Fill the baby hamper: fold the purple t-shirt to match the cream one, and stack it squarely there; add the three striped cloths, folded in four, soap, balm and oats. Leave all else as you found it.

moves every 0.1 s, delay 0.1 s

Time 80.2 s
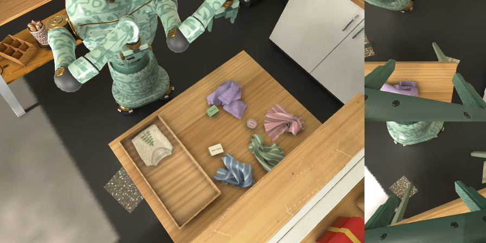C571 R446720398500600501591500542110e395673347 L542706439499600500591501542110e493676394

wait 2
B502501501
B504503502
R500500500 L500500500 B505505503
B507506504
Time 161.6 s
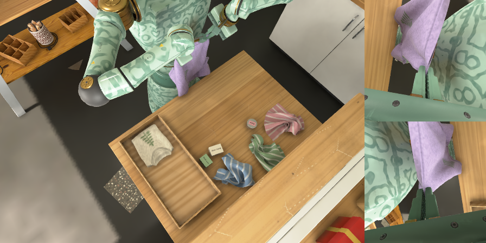C571 R491685381490588547556544430004e434645320 L522685405457588521445456571003e604649435

R499536501502500502500 L499537501502500503500
R499534501503500502500e499515501 L500534502503500502500
R500531501503500502500 L500532501503500502500
R501528499502500501500 L501529499502500502500
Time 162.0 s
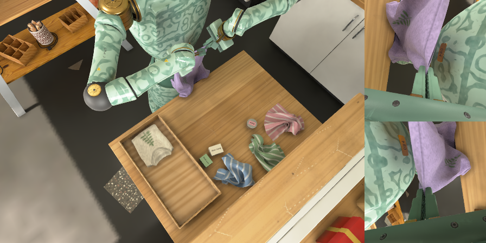C571 R491701382486585550554549432003e434653320 L522701406454585525446451569003e604658437

R503527497501500501500 L503527497
R505526493502500501500 L506526494501500501500
R508525490502500501500 L508526491502500501500
R510524486501501501500 L511525487502500501500
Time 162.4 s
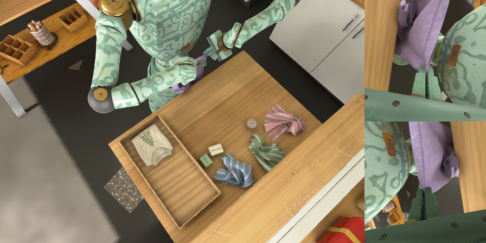C571 R492713380484583553553552433003e435659321 L523713404452583527448448568003e603665438

R512524484501500501500 L512524485502500501500
R514522483502500501500 L513522483501500501500
R514521483502500502500 L514521482501500501500
R514519482 L515519482501499501500
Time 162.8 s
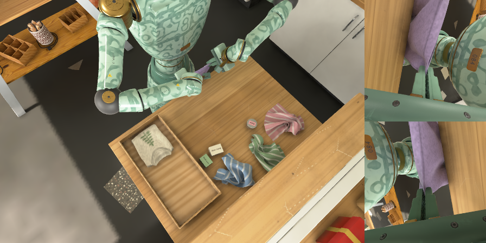C571 R497724374483581556552555435003e439663321 L528724398450581530449445566003e602669437

R515517481501500501500 L515517482501499501500
R516516480 L516516480501500500500
R517515478 L517515478
R519514475 L519514475
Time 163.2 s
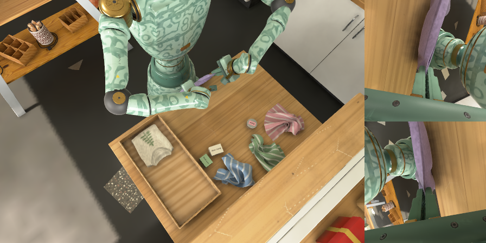C571 R504731365481580557551558436003e445666322 L534732390449580532450442564003e599671433

R521513473 L521513474
R522512474 L522512473
R520511475 L521511474
R516508479 L517509479
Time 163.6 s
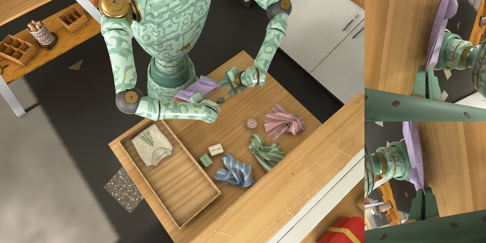C571 R512737354481579558551558436003e455667324 L543738378449580532450442564003e594671426

R513506484 L512506485
R507503491 L507502492
L502500497
hold
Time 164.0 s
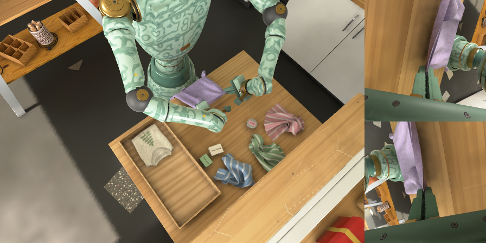C571 R518740347481580557551558436003e462668326 L548741372449580532450442564003e590671421

hold
hold
hold
hold
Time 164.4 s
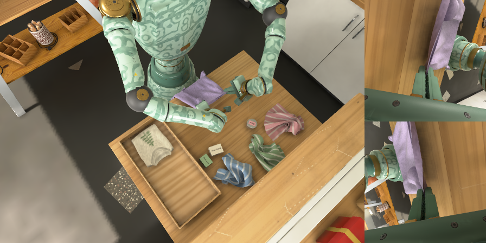C571 R518740347481580557551558436003e462668326 L548741371449580531450443565003e590671421

hold
hold
hold
hold
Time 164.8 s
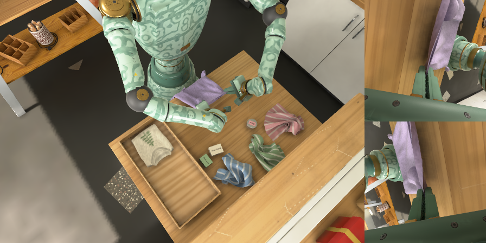C571 R518740347481580557551558436003e462668326 L548741371449580532450442565003e590671421

hold
hold
hold
hold
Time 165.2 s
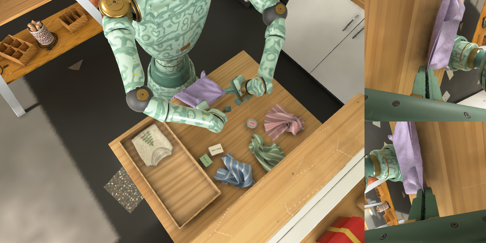C571 R518740347481580557551558436003e462668326 L548741371449580532450442565003e590671421

hold
hold
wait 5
Re498502496 Le505503501
R500498500e496505494 L500499500e508505501
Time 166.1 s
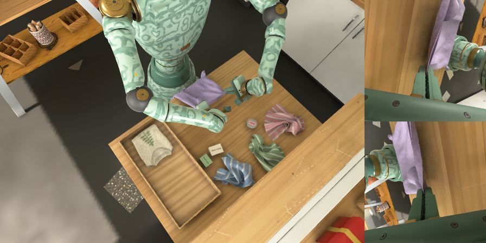C571 R518740347481580557551558436003e462668326 L548740371449580531450443565003e590671421

Re495507493 Le510507501
R500498500e496506492 L500497500e510506501
Re496508492 Le511509501
Re495509491 Le511510501
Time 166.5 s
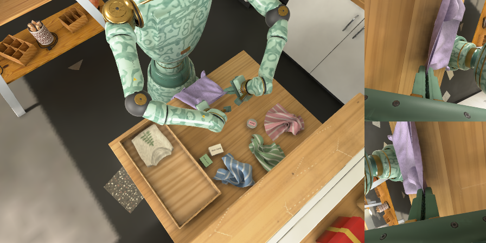C571 R518740347481580557551557436003e460671323 L549740371449580531450443565003e593674422

Re495510490 L499499500e512511500
R499498500e495511490 Le512511499
Re495512490 Le512512499
Re496512490 Le512512499
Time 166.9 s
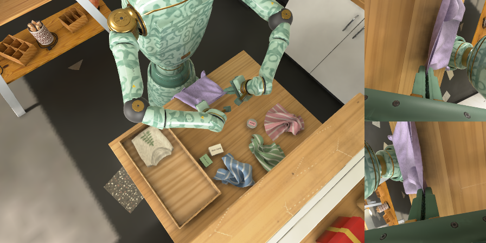C571 R518740347482580557551557436003e458675319 L548740371449580531450443565003e598679422

Re497513490 Le512513499
R500499501e497513491 L499499500e511513499
R499500501e498512492 Le510513498
Re499511493 L499500500e508511498
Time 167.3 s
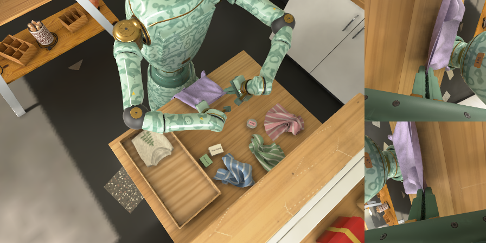C571 R518740347482580557551557436003e457681315 L549740371449580531450443565003e603684421

Re499510494 Le508510498
R500500500e499509494 Le507509499
Re500508496 Le505508499
R500500501e500506497 Le504506499
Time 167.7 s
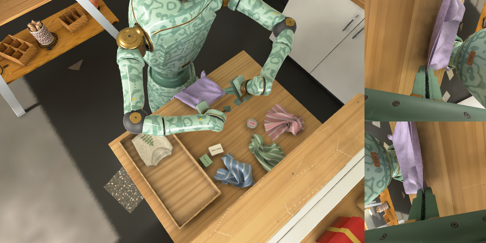C571 R518740347482580557551557436003e456685312 L549740371449580531450443565003e607689420

L500501501
L500501501
hold
L499500500
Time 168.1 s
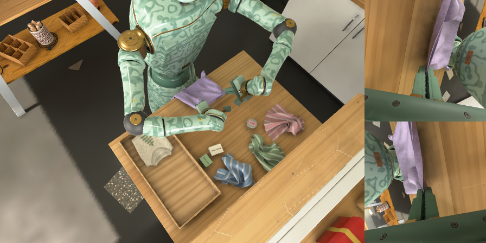C571 R518740347481580557551557436003e456687311 L549740371449580532450443565003e608690420

hold
hold
hold
R502502496499500499500 L503501497499500500500
R506504492498500498500 L507503493498500499500
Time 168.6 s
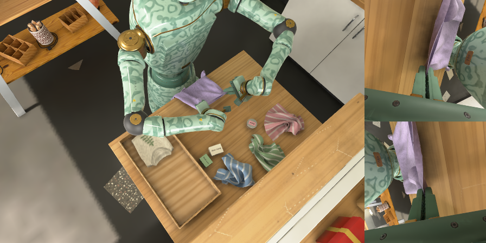C571 R518740347481580557551558436003e456687311 L548741371449580532450443565003e607690420

R509505488497500498500 L510505489497499498500
R510505486497500498500 L511505487497499497500
R511506484497500498500 L513506485497500497500
R513507482497500498500 L514507484497500498500
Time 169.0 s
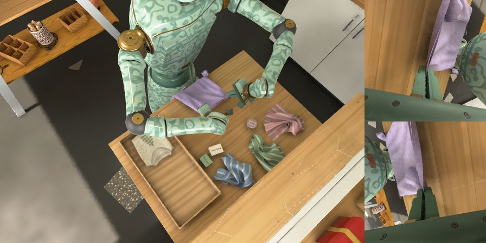C571 R522743342484583554553554434003e459686311 L553743366451583528448447567003e606689418

R514507481497501498500 L515507483497500498500
R514507481497501498500 L516507482497500497500
R513507482496500497500 L515507483497500497500
R513507483496500497500 L514506484497500498500
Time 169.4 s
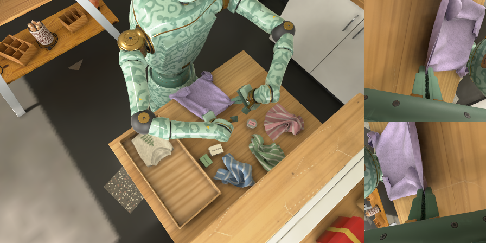C571 R527746335486585552553550432003e463686312 L559746359454585525447450568003e604689415

R512506484497500498500 L514506485497499498500
R510505485497500498500 L512505486497500497500
R508504488497500498500 L510504489497500497500
R506503491497500498500 L507503492497500498500
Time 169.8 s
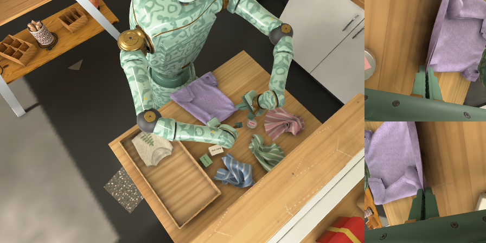C571 R532749328489587548555545430003e468687313 L564749353456587522445454570003e602689412

R503502495 L504502496
hold
hold
hold
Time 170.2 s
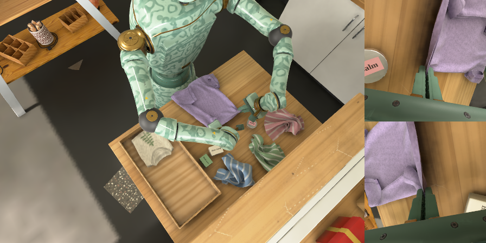C571 R534750325490589546556543429003e469687313 L566750350457588520444457571003e601689411

hold
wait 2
R505503495499500499500 L504502494499500499500
R510507489 L508506487
R512509486499500499500 L510509484499500498500
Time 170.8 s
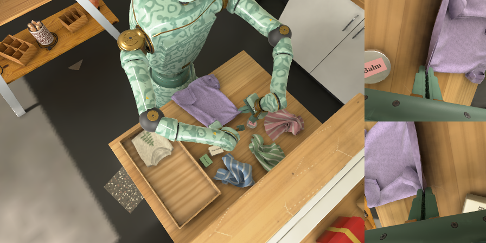C571 R536751324491589545556542429003e470687314 L567750349458589519444458571003e600689410

R511510486 L509510484
R508508490498500499500 L507508488
R506507493 L505507492499500499500
R505505496 L503505495
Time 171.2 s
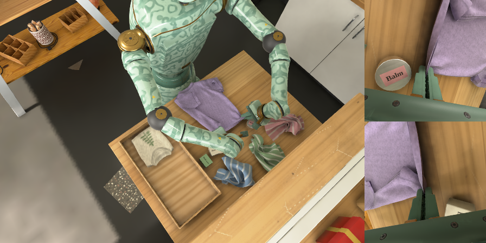C571 R540755318492589544557541428003e477689316 L571754342459589519444459572003e594690404

R503504497 L502504497
L501503499
R500501499
L501501500
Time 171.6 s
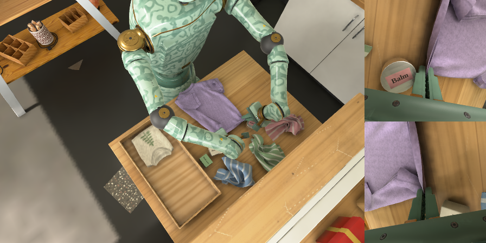C571 R541756317492589544557540428004e479689317 L571756341459590518443460572003e592691402

hold
R500500500500500500510
R500500500500500500504
hold
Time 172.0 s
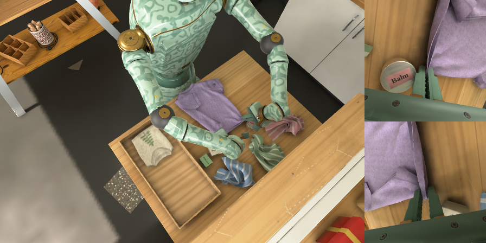C571 R541756317492589544557541428014e479690317 L572756341459590518443460572003e592691402

hold
R500499500500500500505
hold
hold
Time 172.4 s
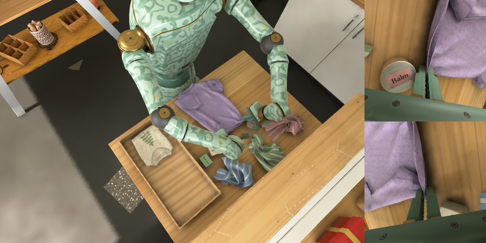C571 R541756317492589544557541428011e479690317 L572756341459590518443460572003e592691402

hold
R500500501500500500505
hold
R500499500
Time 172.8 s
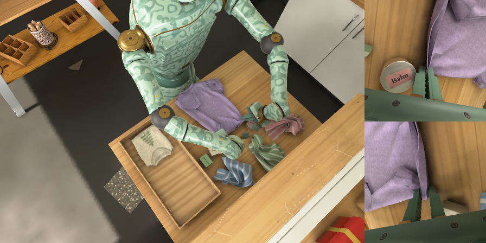C571 R541756317492589544557541428016e479690318 L572756341459590518443460572003e592691402

R501496497
R502492494500500500504
R503487492
R502483492
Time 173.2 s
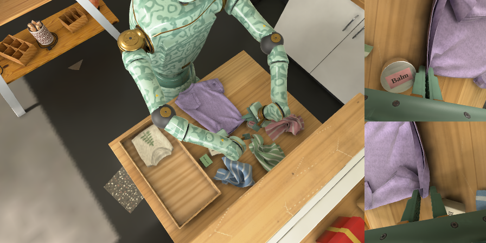C571 R542754315492589544556541428020e480689318 L572756341459590518443460572003e592691402

R498476495
R495470498
R492467501
R490467502499501500504
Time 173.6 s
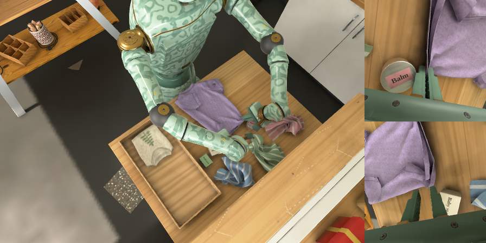C571 R541743314492589544557540428020e479683317 L572756341459590518443460572003e592691402

R487472504496505499500
R484477506493509498503
R478480509492511497500
R473481513492511497503
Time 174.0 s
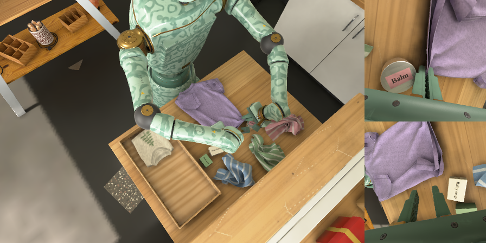C571 R535732315498593537551533420027e468676313 L572756341459590518443460572003e592691402

R469482516492511497500
R467484518492511497504
R466486518492512498500
R466487518492512498503
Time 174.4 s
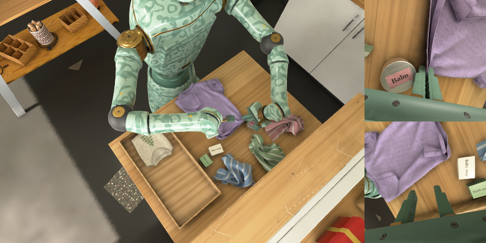C571 R522725322508597524538520409034e447673310 L572756341459590518443460572003e592691402

R468488517492511498500
R471490516492511498503
R477492512492511498500
R483494508492510498500
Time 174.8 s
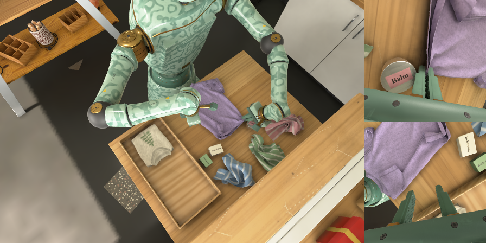C571 R509720329515598510522506403040e430672312 L572756341459590518443460572003e592691402

R491496505495507499500
R497499502
R500500500500500500500
hold
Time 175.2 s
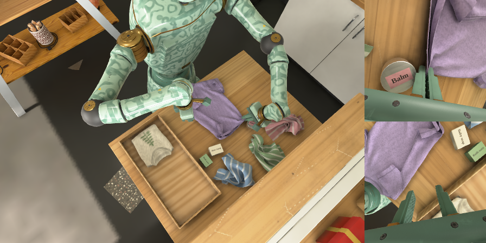C571 R505718330517598502514500401040e425671314 L572756341459590518443460572003e592691402

R500501502
R501505509500496502500
R502510518499492503500
R504516526499491504500
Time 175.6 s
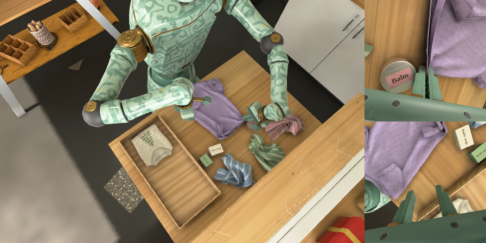C571 R506720332516599503518500402040e426671313 L572756341460590518443460572003e592691402

R505520532499491504500
R506522536499491504500
R506523539499491504500
R506524540499491504500
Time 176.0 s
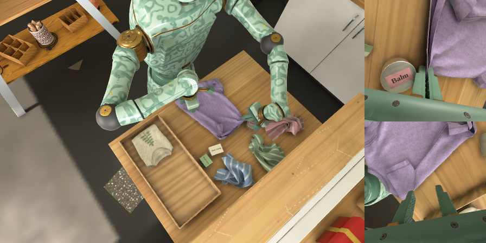C571 R508730349508600502533499405040e441674310 L572756341460590518443460572003e592691402

R506523539499491503500
R506522536499491503500
R505519532499491503500
R504515526499491503500
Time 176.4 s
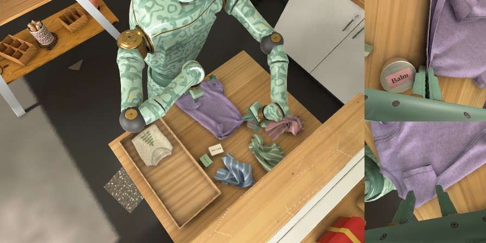C571 R511739363504600501544499410040e455678310 L572756341460590518443460572003e592691402

R503512520499492503500
R502506511500495502500
R500502504500498501500
hold
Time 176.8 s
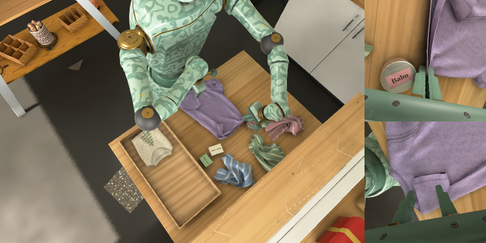C571 R512743370500600500552500415040e467680313 L572756341459590518443460572003e592691402

hold
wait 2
R503518500500500500496
R505533500
R503526500
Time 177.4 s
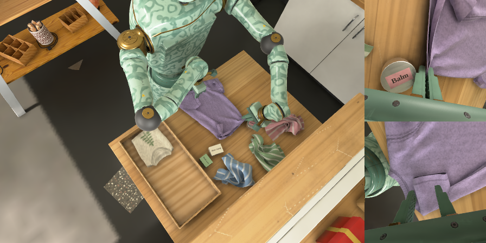C571 R512748370500600500552500415036e469685313 L572756341460590518443460572003e592691402

hold
R500500500500501499500
hold
R500500500500500500500
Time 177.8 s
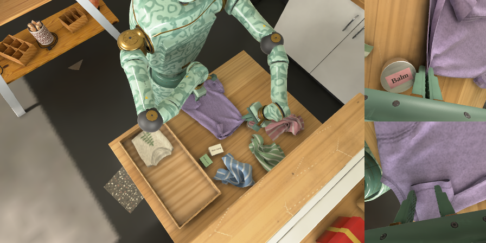C571 R513752370500600500552500414036e468686313 L572756341459590518443460572003e592691402

hold
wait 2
R500501500
R500502500
R500504501
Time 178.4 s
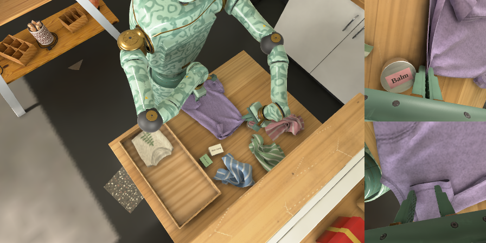C571 R513753369500600500552500414036e468686313 L572756341460590518443460572003e592691402

R500505501
R500505500
R500505500
R500505500
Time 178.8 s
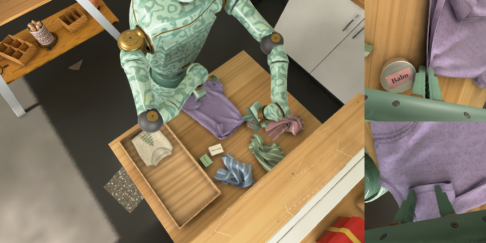C571 R513755369500600500552500414036e469687313 L572756341460590518443460572003e592691402

R499505501
R499504501
R500503501
R500502500
